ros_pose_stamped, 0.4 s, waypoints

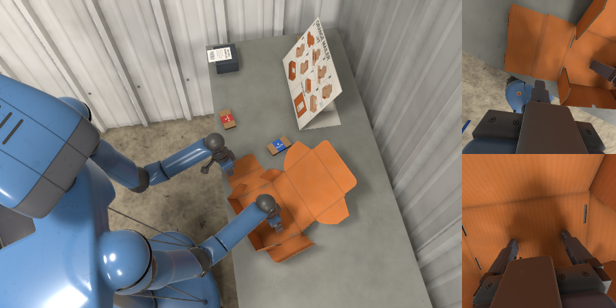R 556 -106 797, 16 0 -99, 4 -100 0, 92. L 492 132 874, 12 -17 -98, 3 -98 18, 0. Base. Camera 237 -561 2404, 17 44 -88, 88 -47 -6
right_pose: {position: {x: 0.5565, y: -0.1058, z: 0.7967}, orientation: {x: -0.997, y: -0.021, z: -0.080, w: 0.000}}
right_gripper: {position: 0.0922}
left_pose: {position: {x: 0.4920, y: 0.1316, z: 0.8741}, orientation: {x: 0.994, y: 0.022, z: 0.058, w: 0.089}}
left_gripper: {position: 0.0000}
base: {forward: 0.0000, left: 0.0000, turn_left: 0.000}

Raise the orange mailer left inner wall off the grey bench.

right_pose: {position: {x: 0.5542, y: -0.1070, z: 0.7821}, orientation: {x: -0.997, y: -0.021, z: -0.076, w: -0.012}}
right_gripper: {position: 0.0935}
left_pose: {position: {x: 0.5327, y: 0.2115, z: 0.8387}, orientation: {x: 0.999, y: -0.020, z: 0.019, w: 0.035}}
